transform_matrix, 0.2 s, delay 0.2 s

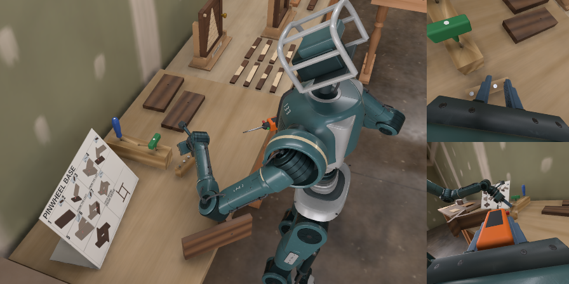R 212 -235 977, 72 69 -1, 69 -72 0, 42. L 526 -31 903, 46 -41 -79, -65 -76 1, 28. Base. Camera -88 1116 2240, 28 -65 -71, -92 -38 -2
right matrix: 0.006 0.690 0.724 0.212 0.006 -0.724 0.690 -0.235 1.000 0.000 -0.009 0.977; gripper: 0.042
left matrix: 0.599 -0.654 0.461 0.526 -0.511 -0.756 -0.409 -0.031 0.617 0.010 -0.787 0.903; gripper: 0.028
base: 0.000 0.000 0.000

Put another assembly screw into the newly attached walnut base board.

right matrix: 0.002 0.690 0.724 0.212 0.006 -0.724 0.690 -0.235 1.000 0.003 -0.006 0.977; gripper: 0.032
left matrix: 0.598 -0.655 0.462 0.526 -0.512 -0.756 -0.409 -0.030 0.617 0.008 -0.787 0.873; gripper: 0.020
